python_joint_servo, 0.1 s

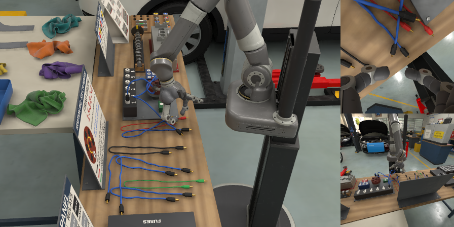R joints 5 19 19 131 -19 57 123, 361 79 91, -31 -2 -95, -50 -85 18, 28, tips 0 -27 158, 30 125 157, 0 25 160, -30 123 159. Torso joints 812. Base. Camera 198 1501 1171, 11 -79 -60, -99 -17 3
arm.servo_j([0.083, 0.328, 0.323, 2.283, -0.326, 0.998, 2.146])
arm.gripper.move(0.028)
arm.move_thumb(0.000, -0.027, 0.158)
arm.move_index(0.030, 0.125, 0.157)
arm.move_middle(0.000, 0.025, 0.160)
arm.move_ring(-0.030, 0.123, 0.159)
torso.move(0.812)
base.move(0.000, 0.000, 0.000)

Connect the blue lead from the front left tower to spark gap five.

arm.servo_j([0.082, 0.337, 0.321, 2.290, -0.319, 0.973, 2.154])
arm.move_ring(-0.030, 0.125, 0.157)
